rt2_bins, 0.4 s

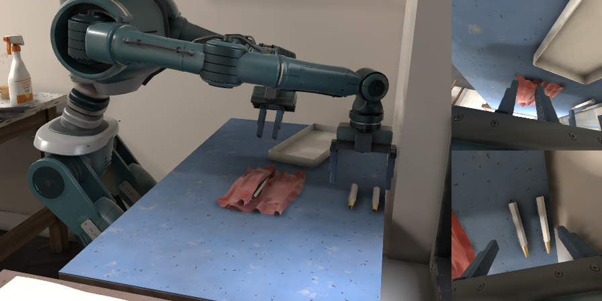R 634 -230 47, 0 -1 -100, 99 -14 0, 104. L 418 -7 75, -12 -57 -81, 98 -19 -1, 30. Base. Camera 502 -1342 475, -13 94 -32, 99 15 1

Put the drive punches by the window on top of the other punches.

0 128 128 108 128 128 127 15 128 128 128 128 128 128 186 128 128 128
